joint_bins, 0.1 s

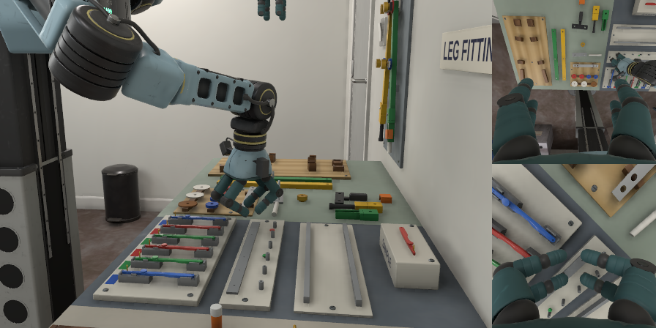R joints 47 37 -79 96 60 -77 16, 403 -123 22, -7 6 -100, 74 67 -1, 15, tips 19 -16 109, 19 16 110, -19 16 109, -19 -16 109. L joints 114 39 -92 102 -69 99 -25, 434 125 409, 0 0 -100, 0 -100 0, 112, tips 19 66 131, 19 -66 131, -19 -66 131, -19 66 131. Torso joints 800. Base. Camera 515 -957 316, -13 97 -23, 99 13 -1

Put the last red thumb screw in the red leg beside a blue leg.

127 123 130 117 128 131 131 35 128 128 128 128 128 128 128 128 128 128 128 128 128 128 128 128 128 128 128 255 128 128 128 128 128 128 128 128 128 128 128 128 128 128 128 128
